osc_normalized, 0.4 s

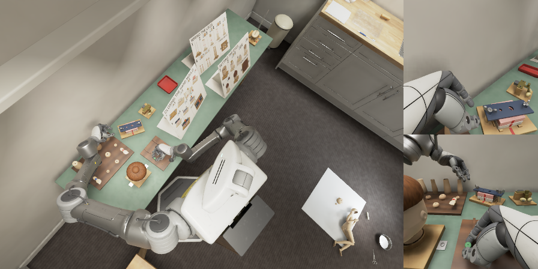R 415 6 793, 2 58 -82, 100 -3 1, 1, tips 16 37 134, 18 61 136, 7 47 76, -11 44 67. L 701 102 866, -16 -58 -80, -96 27 0, 9, tips 16 -32 134, 17 -69 135, 7 -47 80, -11 -43 72. Base. Camera 147 204 2151, 12 -37 -92, -69 -70 19

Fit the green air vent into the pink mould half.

[0.007, 0.001, 0.032, 0.000, 0.000, 0.000, 0.99, 0.000, 0.000, 0.000, 0.000, 0.000, 0.000, 0.000, 0.001, -0.016, 0.000, 0.007, -0.018, 0.000, 0.000, 0.000, 0.000, 0.000, 0.000, 0.81, 0.000, 0.000, 0.000, 0.000, 0.000, 0.000, 0.000, 0.000, 0.000, 0.000, 0.000, 0.000, 0.000, 0.000, 0.000]
